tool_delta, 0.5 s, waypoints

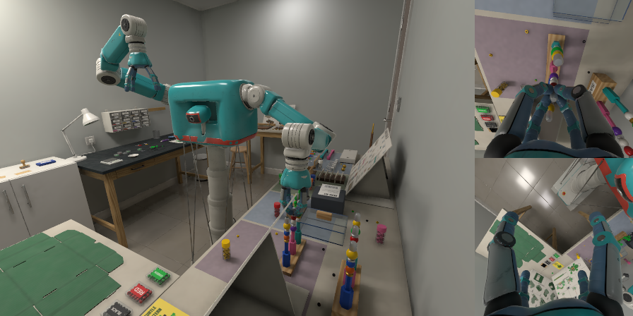R -365 -21 916, 0 100 0, 85 0 -53, 126, tips 0 -73 123, 72 0 123, 0 72 123, -72 0 123. L 147 337 566, -3 100 -5, 94 5 34, 8, tips 0 10 123, 10 0 123, 0 -12 123, -12 0 123. Base. Camera 496, -1 29 96, 100 5 0

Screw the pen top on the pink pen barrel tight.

R500500500 L500500501500500516492t500491495i487500493m500514492r513500493
